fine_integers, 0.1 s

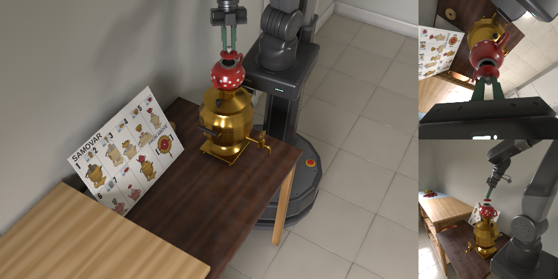R 368 -74 490, 29 19 -94, -55 83 -1, 16. Camera 1564 436 1429, -62 -30 -73, -44 90 0
36778,-7388,49044,-8057,26795,1368,1604

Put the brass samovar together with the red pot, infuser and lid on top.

36744,-7401,47573,-8054,26805,1387,794
